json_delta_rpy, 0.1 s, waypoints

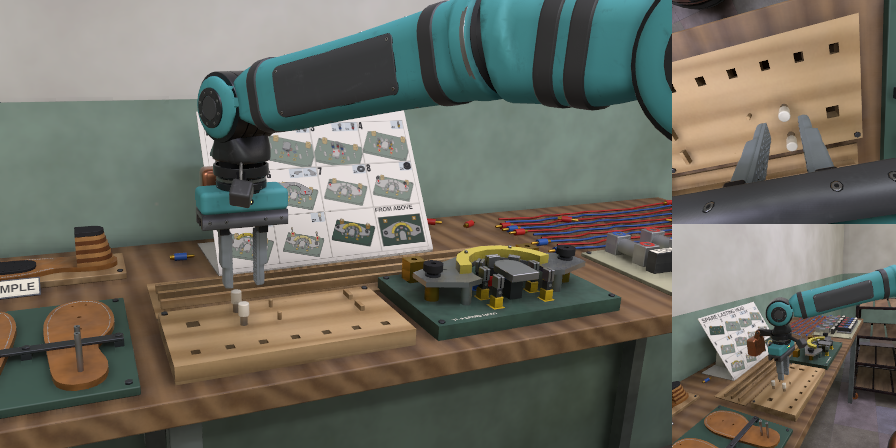R 656 -360 70, 0 1 -100, 82 57 0, 30. Base. Camera 348 402 379, 23 -93 -28, -97 -24 2

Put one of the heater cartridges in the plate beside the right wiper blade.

{"arm": {"position": {"x": 0.0, "y": 0.0, "z": -6.0}, "rotation": {"roll": 0.1, "pitch": -0.2, "yaw": -0.2}}, "base": {"forward": -0.1, "left": -0.6, "turn_left": 0.0}}
